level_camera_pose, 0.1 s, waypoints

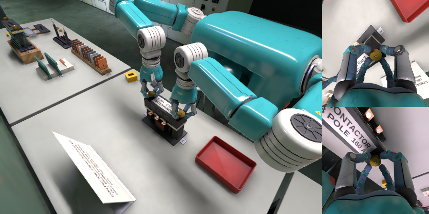R -24 440 529, -1 100 1, -80 -1 60, 31, tips 0 -22 123, 23 0 123, 0 22 123, -22 0 123. L 85 442 423, 0 100 0, 72 0 -69, 31, tips 0 23 123, 22 0 123, 0 -22 123, -23 0 123. Base. Camera 588, 2 70 71, 100 -3 0
R494610382499600501420499560031t500500500i500500500m500500500r500500500 L521611356500600500572500431031t500500500i500500500m500500500r500500500 B500500500

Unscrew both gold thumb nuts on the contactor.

R494610382500600501428499569031t500501500i499500500m500499500 L521611356500600499572500431031t500500499i500500499r500500499
